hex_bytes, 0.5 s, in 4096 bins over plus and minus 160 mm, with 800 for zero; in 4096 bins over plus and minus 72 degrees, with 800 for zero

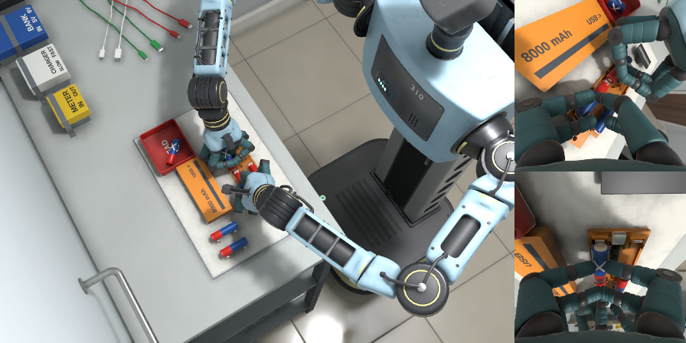R -72 1314 580, 19 93 -33, 86 1 51, 8, tips 19 -12 107, 19 12 108, -19 4 106, -19 -4 106. L -40 1302 530, -34 75 57, 23 -52 82, 0, tips 1 0 132, 19 -13 106, -19 -12 106, -19 12 105. Base. Camera 1340, -1 92 39, 100 1 0

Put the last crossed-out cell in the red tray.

7EE8037DA800800800FFF8008078148007FF7F1800800800800800800800800800800800800FFF800800800800800800800800800800800800800800800
